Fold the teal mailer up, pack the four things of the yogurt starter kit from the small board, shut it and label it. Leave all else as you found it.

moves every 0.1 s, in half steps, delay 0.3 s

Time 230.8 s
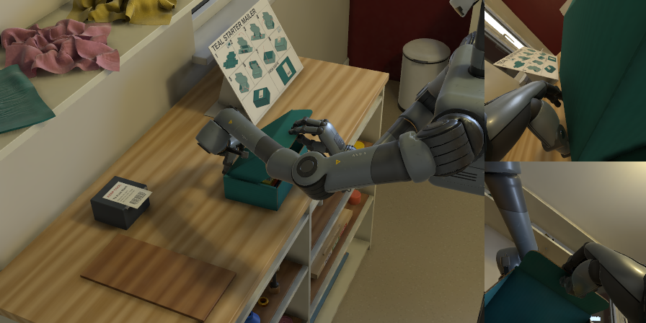C537 R524769636408507539493400503000t516543622i524556625m506556623r486543556e628772681 L479797651498598518471516406080t512502623i528406625m506406624r487459567e531741558

R494536504498500493500t502511496i500495498m500495498 Lt509497501
R497538503t500501499i500501500m500499500 Lt510497501i500499500
R490536505495500488500t500500499i500501500m500500501
R486530506494500486500m500499500 Lt510497501
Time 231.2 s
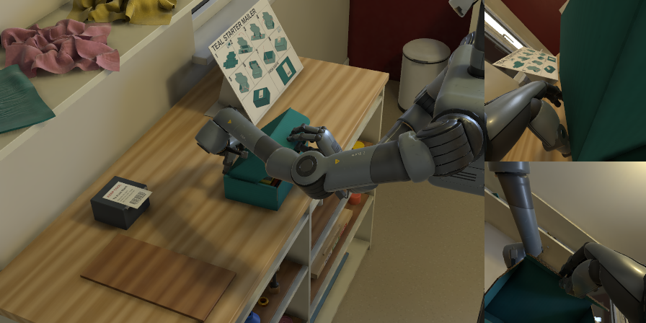C537 R523773636408507539494400503000t516540623i524556625m506557623r486543556e627772680 L479797651498598518470516406080t514502623i528406625m506406624r487459567e531740559

R486526506493500483500t500505498i500499499m500498499 L511504504
R486524506492500480500t501505498i500501499m500500499 Lt509496502
R486520506489500475500t501499498i501508498m500505499r500498504
R486516506488498473500t502503499i500501498m500502500r500499505
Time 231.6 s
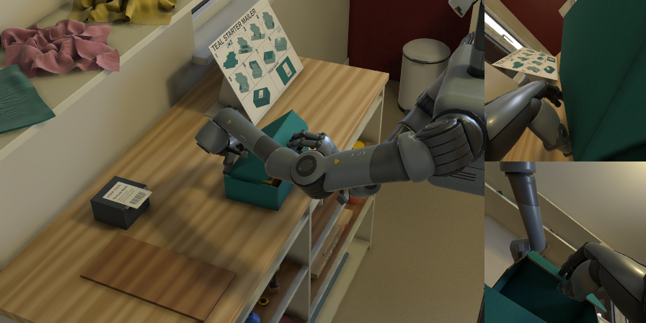C537 R523779636409514539487401505016t515531624i525562626m506563624r486543556e628773679 L479797651498598518469516406080t517502623i528405625m506406624r487459567e531741558

R487512506488500471500t501493500i501505498m500508501r500499505 Lt505496501
R487510506488500471500i500504499m500505501r500499506
R490506505490500474500t500491500i501507499m500506500 Lt503497500
R490502505489500475500t500494501r500499504 Lt502497500
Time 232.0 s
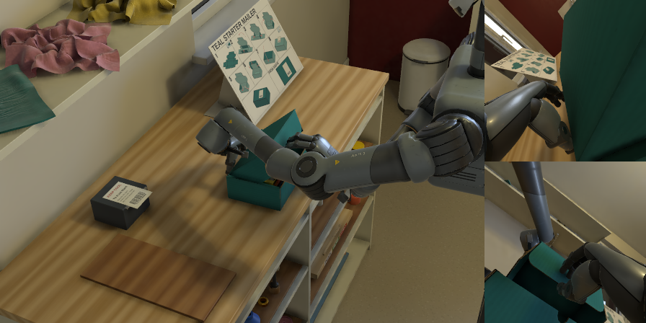C537 R521783637412530537472405512019t516532623i525567624m506567624r487541560e631774679 L480797651498598517469516406080t520501624i528405625m506406624r487459567e531741558

R491502503489500475500t500495501i501506501m500506501e502500501 Lt501498500i500501500
R495500503490500478500t500496501i500505501m500506501r500500501 Lt500499500
R504496499t500497500i500504501m500505501 Lt500499500
R516490497497500495500t500497500i500504501m500505500 Lt499500499
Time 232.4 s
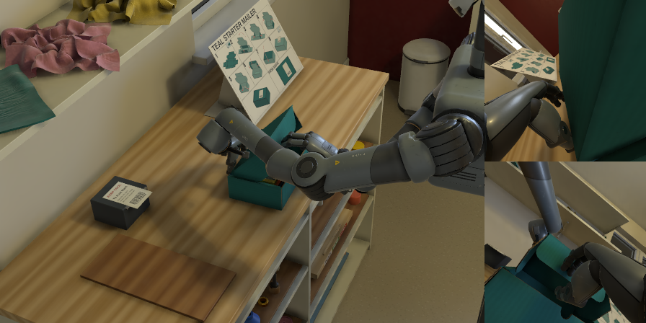C537 R519785637420550534454413520035t517522623i526574623m506573624r487540566e633774679 L480797651498598517469516406078t521500624i528405625m506406624r487459567e531741558

R524480491498500493500t500496500i500504501m500506500 Lt499500499
R526468490495500488500t500496500i500504500m500506500 Lt499501499
R520452492492500480500t500495500i500504500m500506500 Lt499501500
R508436496486502470500i500502500m500506500e485506487 Lt499501500
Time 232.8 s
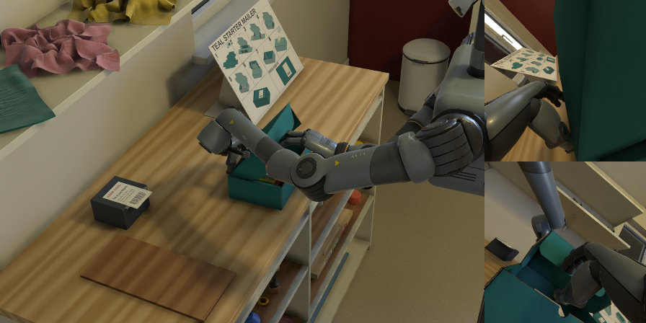C537 R521783637425558532447419523044t516519624i526579625m506579625r487540567e635775679 L480797651498598518469516406077t519499624i528406625m506406624r487459567e531741557

R488426505482502458500t500494500i500503500m500508499e452508478 Lt499501500
R471422512479500449500m500507499e416504467 Lt499501500
R462430515478500445500i500501500m500501500e389494460
R459440516477500442500t500496500i500503500e376480456 Lt500501500
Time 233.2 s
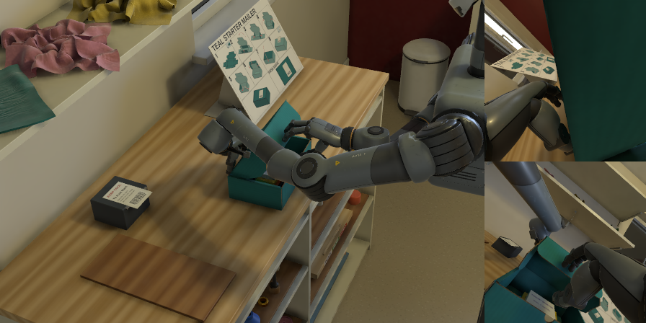C537 R524770636441577525430436531057t516512624i527584625m506588624r487540567e632776676 L480797651498598518470516406078t517500623i528406625m506406624r487459567e531741557

R455458517475500441500t500491500i501508500m500503501e376466454
R450476518475498441500t501486499i501513500m500510500e385446473 L500500500
R449488521475498441500t501487500i501511500m500510500e397430494
R448496523475500441500t500492500i501507500e408416510
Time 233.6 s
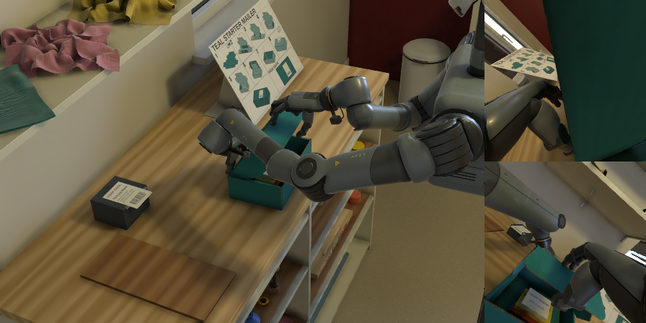C537 R517759639474596511412472538064t516508624i527586625m506590624r487540567e606772666 L480797651498598518470516406079t517501623i528406625m506406624r487459567e531742557

R448500523476500444500e420412512
R453502521478500451500e435412513
R474500510486502470500e463442509
hold
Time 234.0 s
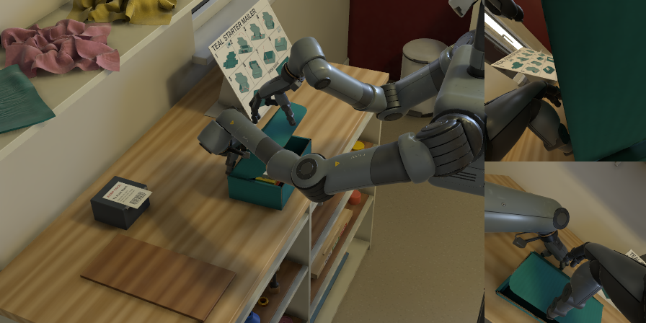C537 R508757643520598492410521538090t517493624i528600625m506600625r487540567e586754667 L480797651498598518470516406079t517501623i528406625m506406624r487459567e531742557

R502500501499500502500
hold
hold
hold
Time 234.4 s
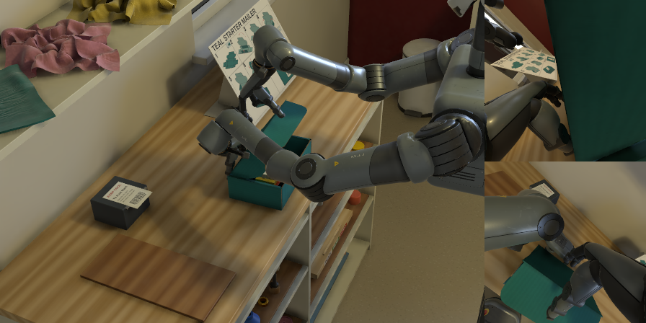C537 R503757644538591484416541536090t517493624i528600625m506600625r487540567e581747668 L480797651498598518470516406079t517501623i528406625m506406624r487459567e531742557

R498504499
R501502498
hold
hold
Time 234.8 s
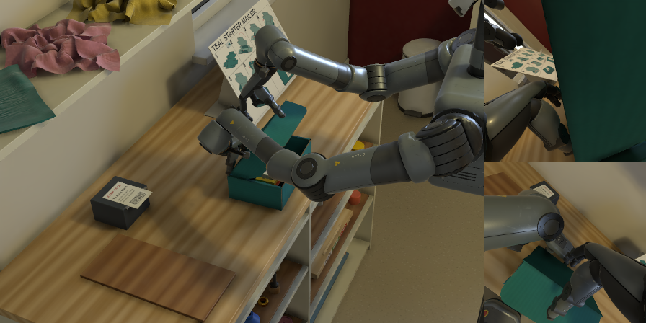C537 R503758644537591484416540536090t517493624i528600625m506600625r487540567e581747668 L480797651498598518470516406079t517501623i528406625m506406624r487459567e531742557

hold
R519510500t500502500i500498500m500497500e513508517
R538522500501502503500t500508500i499492500m500492500e532518538
R545532496510502522500t500511500i499489500m500488500e557528558
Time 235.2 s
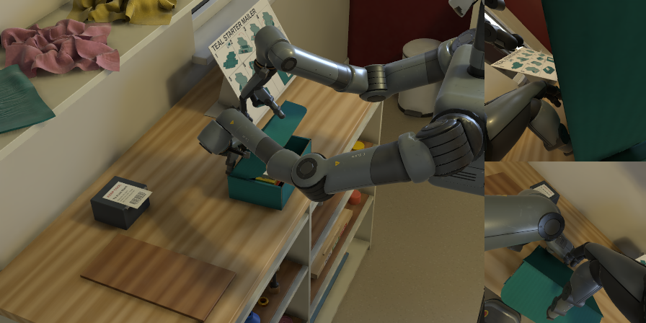C537 R503758644537591484416540536090t517493624i528600625m506600625r487540567e581747668 L480797651498598518470516406079t517501623i528406625m506406624r487459567e531742557

R544540487519500544500t500510500i499489500m500488500e578542559
R539544483526500557500t500509500i499489500m500489500
R532542485528500564500t500510500i499491500m500499500
R523538486525500560500t500504500i500499500m500498500r500500499
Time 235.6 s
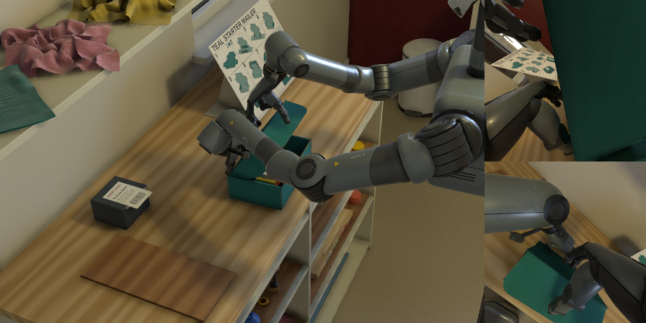C537 R510763644526596489412528539071t517503624i528590625m506590625r487540567e593754679 L480797651498598518470516406079t517501623i528406625m506406624r487459567e531742557

R518534491521500551500i500502500r500500498
R513532494521500547500t501504500i500498500m500495500e562518518
R510532495521500547500t501505500r500500498e554514515
R508532496519500546500i500496500m500496500e548512509
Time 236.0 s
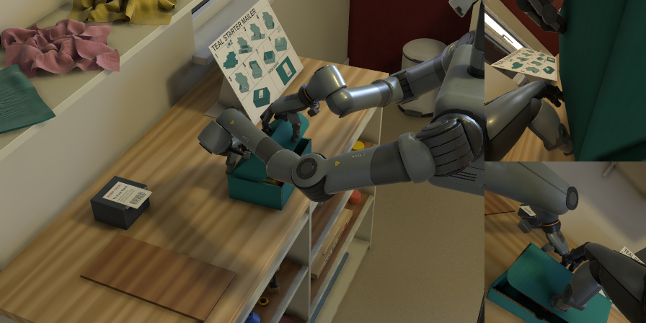C537 R516772641477597510412474539059t516509624i527585625m506585625r487540566e611762685 L480797651498598518470516406079t517501623i528406625m506406624r487459567e531742557

R506532496518500542500t500505499i500496499m500495499e539512502
R505530497516500535500i500496499m500495499e528510498
R505528497512500527500t501505500i500496500m500494500e520508498
R505524497507500517500i500496500
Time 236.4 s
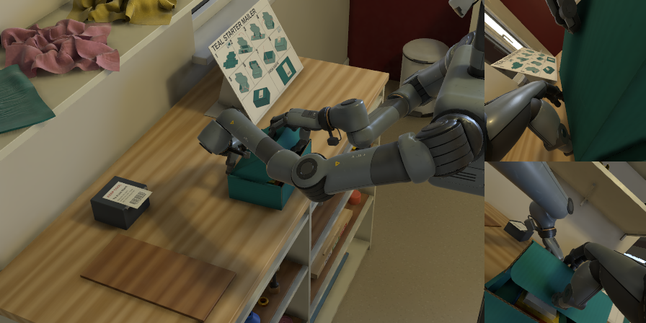C537 R517777641449583522424445534052t516513624i527582625m506581625r487540564e622765688 L480797651498598518470516406079t517501623i528406625m506406624r487459567e531742557

R505520497t501505500m500495499
R505520497501500498500m500495499
R505518497498500493500t501504500m500497499
R508514496494500486500t500501500i500499500m500499500
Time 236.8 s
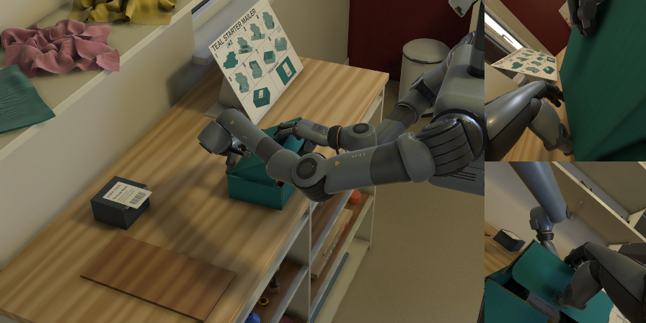C537 R518782640436572527434430529047t516515624i526579625m506579625r487540564e625766687 L480797651498598518470516406079t517501623i528406625m506406624r487459567e531742557

R512510495490500478500t500499500i500501500m500501500
R512506495488502471500t500498500i500502500m500502500
R512506495486502466500t500499500i500499500m500499500e489500496
R513510494486500466500t500498500i500499500m500499500
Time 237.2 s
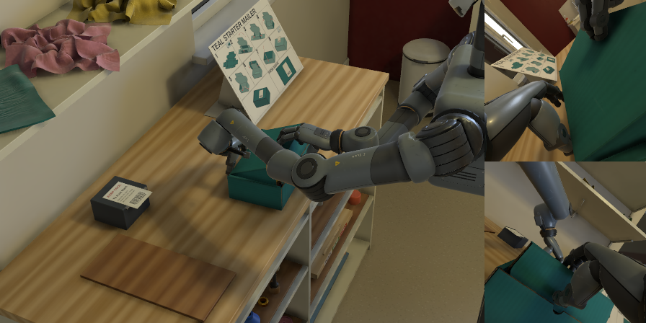C537 R521785639442577525429436531046t517516624i526579625m506579625r487540564e627767687 L480797651498598518470516406079t517501623i528406625m506406624r487459567e531742557

R513512494486500470500t500496500i500502500m500501500
R510516495490500478500t500492500i501507500m500506500r500500501
R508522496495500484500i501508500r500500502
R505522497497500491500i500503500m500503500r500500502
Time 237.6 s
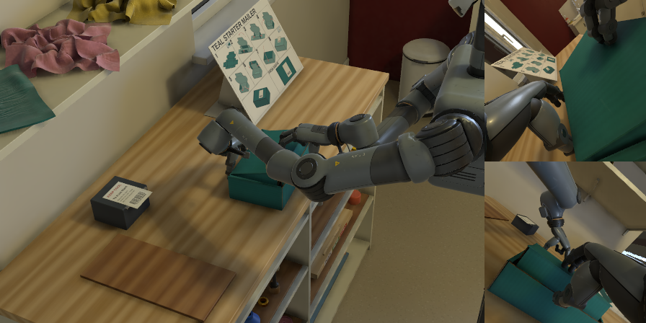C537 R524788637464592515416461537053t516513624i527581625m506583625r487540564e624768685 L480797651498598518470516406079t517501623i528406625m506406624r487459567e531742557

R502520501
R500518500r500500501
R499516502i500499500
R500514500
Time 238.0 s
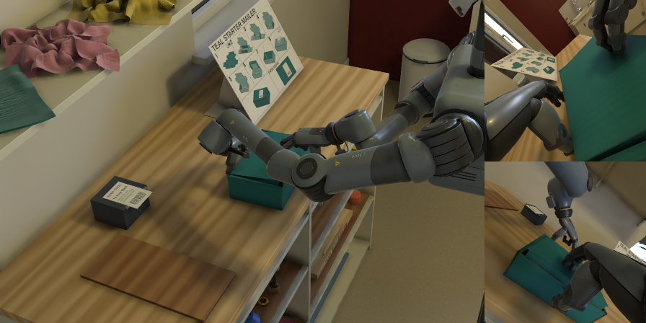C537 R526792636471595512413469538064t516507624i527588625m506588625r487540566e625768685 L480797651498598518470516406079t517501623i528406625m506406624r487459567e531742557

R500514500m500499500
R498510499
hold
Rm500498500
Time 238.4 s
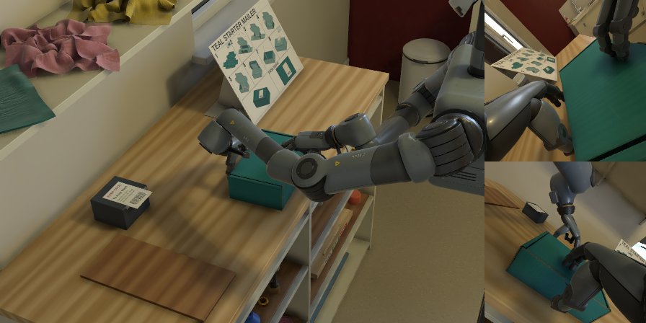C537 R526795637471595513413469538065t516507624i527587625m506589625r487540566e626769684 L480797651498598518470516406079t517501623i528406625m506406624r487459567e531742557

hold
R499502502m500497500 L496496499
R499480502 L487468487
R498456506499496497500t500502500i500497500m500496500e489486513 L477440474t500496500i500502500m500503500e481474473
R495446523501486498500t500508500i499491500m500493500e499468535 L475428454501494498500t500490500i499508500m500509500
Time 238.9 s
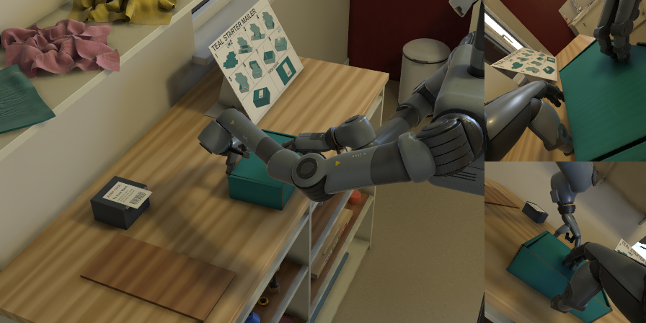C537 R526795637471595513413468538064t516507624i527587625m506588624r487540566e626769684 L480797651498598518470516406079t517501623i528406625m506406624r487459567e531741557

R491452548501476496500t500512500i499488500m500489500e518454556 L478430436499484496500t500495500i500502500m500503500
R488462563501466496500t500511500i499488500m500488500e534440565 L484440419500474494500t500488500i500505500m500506500r500500499
R485472573501460496500t500510500i499488500m500488500e541426568 L490448406502464492500t500498500i500502500m500502500r500501500
R484476577500458494500t500510500i499488500m500489500 L507458406506454496500t500494500i499508500m500508500
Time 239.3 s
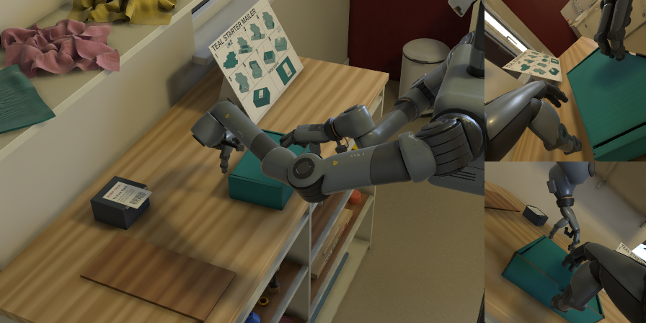C537 R525787640472595511410470531053t516511624i527580625m506582624r487540566e626763691 L476784644498598518473516405068t517495623i527411625m506411624r487459567e527737546

R484478577500458494500t500510500i499488500m500489500 L528464414511446499500t500491500i499511500m500511500
R485478573501460496500t500511500i499494500m500490500 L549474438518442504500t500489500i499511500m500512500
R486480569501462496500t500509500i500495500m500495500 L562484463520444509500t500490500i499512500m500512500
R484482568499466496500t500505500m500497500 L569490480522448511500t500492500i499505500m500505500e570556432
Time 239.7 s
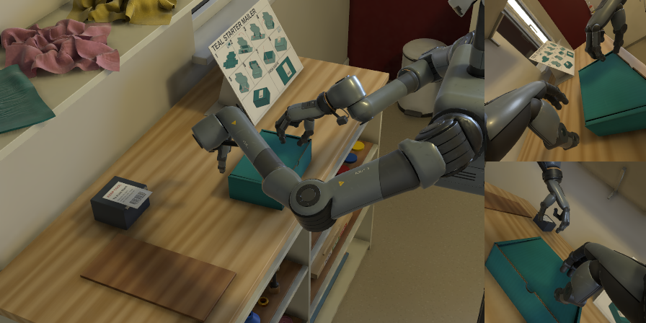C537 R521781658475597502403475499021t516526624i525563625m506565624r487540566e634745705 L476772622494598520509521403051t517487624i527419625m506419624r487460567e531738516

R484484568499468496500t501502499i500497499 L569490489522450511500t500498500i499506500m500505500e579586464
R484484568499468496500t501509497i500495498m500494498r500500498 L566490492521450513500t500498500
R484482570502466494500t500501500i500501500m500499500r500500501e481454507 L567490488523448514500t501492498i500506499m500505499r500499499
R484480570502464494500i500502501r500500501e475486500 L568490484523444514500t500499500i500501500m500501500r500499500
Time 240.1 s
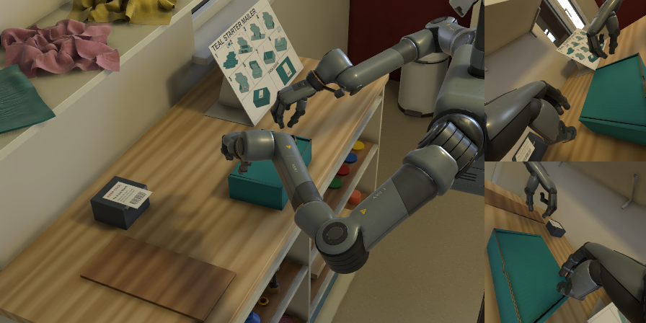C537 R518777673478598496406478473008t517534624i524558625m506559624r487540566e635727711 L489769615477593529544536418031t517476624i526429625m506430624r487460567e546749500

R486482563500464494500 L564490485520444515500t500501500
R487484555499468496500 L558490489517450512500
R491490533501480498500 L535494495510470507500
L511500497503488503500m500499500
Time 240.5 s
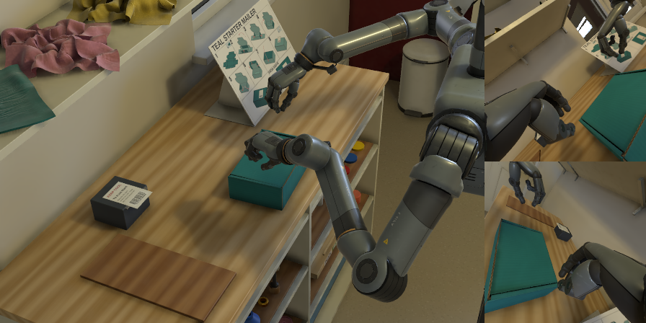C537 R515773686483598492414481452005t517536623i525558625m506557624r487540567e630721712 L501767612459586531565551444024t517473623i525433625m506433624r487459567e569772505

L501504498
L501504498500500500500
L500502500
hold
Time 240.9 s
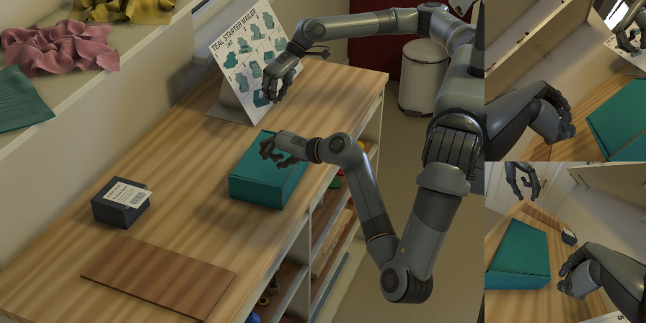C537 R514772692485598490421482442006t517536624i525559625m506558624r487540567e627722711 L507766610449582527572557461027t517475623i525432625m506432624r487459567e576777509

hold
hold
hold
R501498498
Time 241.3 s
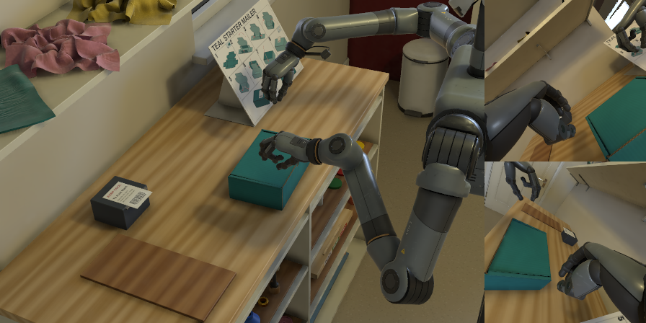C537 R514772692485598490421482442006t517536624i525559625m506558624r487540567e627722711 L507767610449582528572558461027t517475623i525432625m506432624r487459567e576777509

hold
hold
hold
B503500500
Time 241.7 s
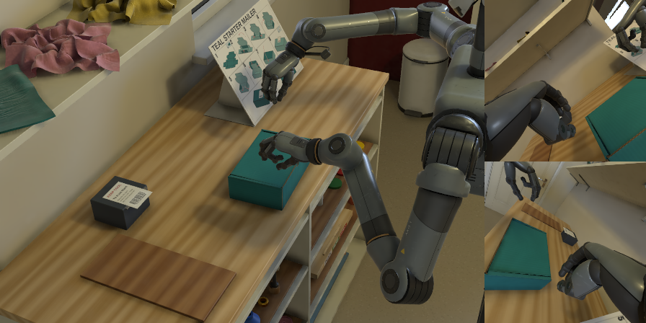C537 R514771692486598490421482442006t517536624i525559625m506558624r487540567e627722711 L507767610450582528572557461027t517475623i525432625m506432624r487459567e576777509

B514500502
B527500503
B532500503
B524500502
B511500501
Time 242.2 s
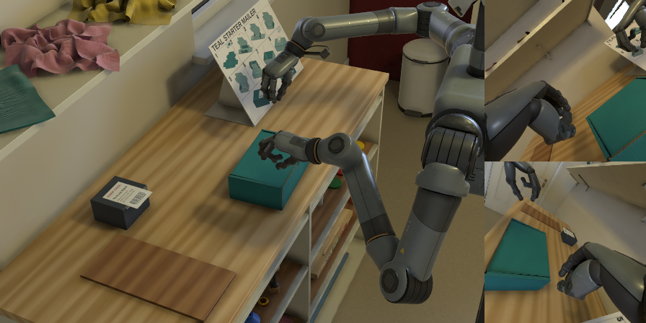C537 R511770692485598490421482441006t517536624i525559625m506558624r487540567e621722714 L505766611449581527572558461027t517475623i525432625m506432624r487459567e571777511

hold
R521486492
hold
hold
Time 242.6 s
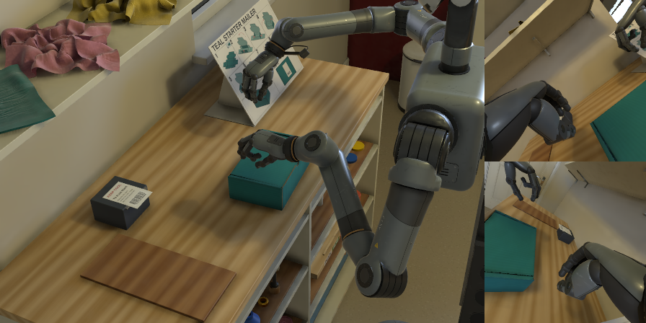C537 R499773696487599489421483441006t517536624i525559625m506558624r487540567e614722716 L493768615450582527573557461027t517475623i525432625m506432624r487459567e566777513

hold
hold
hold
hold
